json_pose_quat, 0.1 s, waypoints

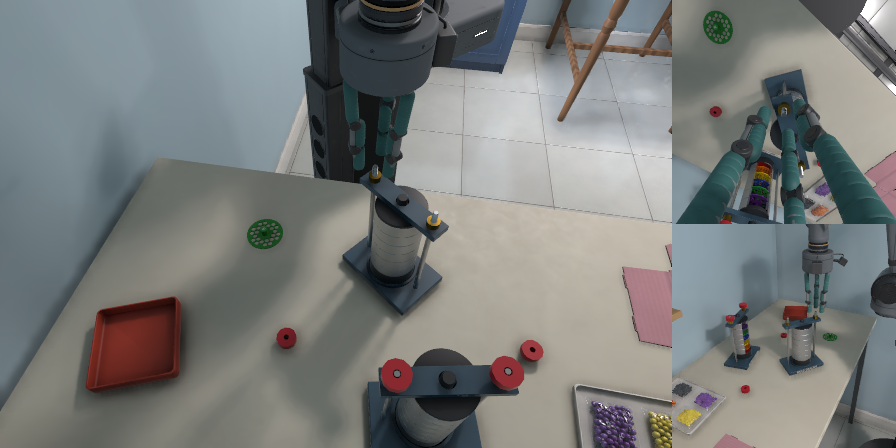R 343 -277 240, -1 0 -100, -60 80 0, 33. Base. Camera 668 -539 657, -50 30 -81, 54 84 -2
{"arm": {"position": [0.343, -0.277, 0.240], "rotation": [0.005, 0.315, -0.949, 0.001], "gripper": 0.033}, "base": [0.000, 0.000, 0.000]}

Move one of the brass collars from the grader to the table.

{"arm": {"position": [0.343, -0.277, 0.212], "rotation": [0.006, 0.311, -0.951, -0.001]}, "base": [0.000, 0.000, 0.001]}
